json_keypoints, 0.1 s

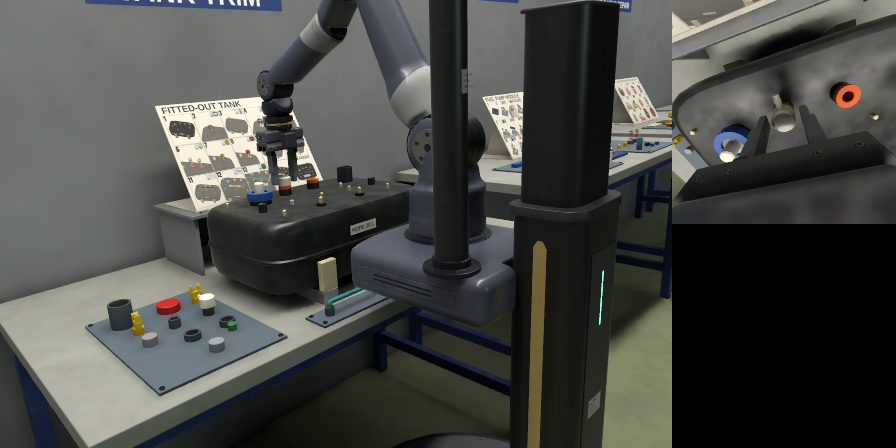R 522 36 226, 1 -1 -100, 0 -100 1, 44. Base. Camera -521 791 447, 73 -64 -26, -67 -74 -7
{"arm": {"points": [521.3, 36.8, 345.6, 522.2, 68.4, 225.4, 522.0, 4.0, 225.7]}, "base": [0.0, 0.0, 0.000]}

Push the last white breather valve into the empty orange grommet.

{"arm": {"points": [520.8, 37.2, 346.9, 521.6, 68.8, 226.8, 521.4, 4.4, 227.1]}}
